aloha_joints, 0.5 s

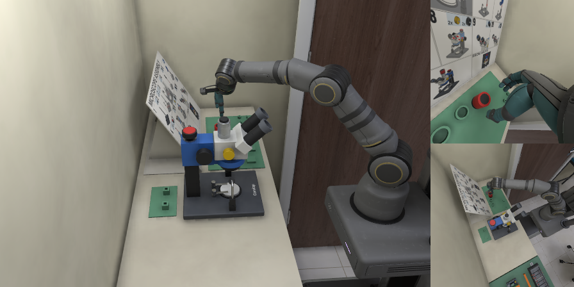R joints 29 38 -10 65 -27 56 62, 486 -387 948, -1 0 -100, 6 -100 0, 53, tips 12 7 104, 20 72 105, 5 72 105. Torso joints 463. Base. Camera 559 763 1597, -4 -82 -57, -100 6 -2
[0.501, 0.662, -0.174, 1.133, -0.469, 0.985, 1.084, 0.66, 0.012, 0.007, 0.104, 0.020, 0.072, 0.105, 0.005, 0.072, 0.105, 0.463, 0.000, 0.000, 0.000]

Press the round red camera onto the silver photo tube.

[0.512, 0.792, -0.208, 1.117, -0.470, 0.897, 1.172, 0.66, 0.013, 0.007, 0.104, 0.020, 0.072, 0.105, 0.005, 0.072, 0.105, 0.463, 0.000, 0.000, 0.000]
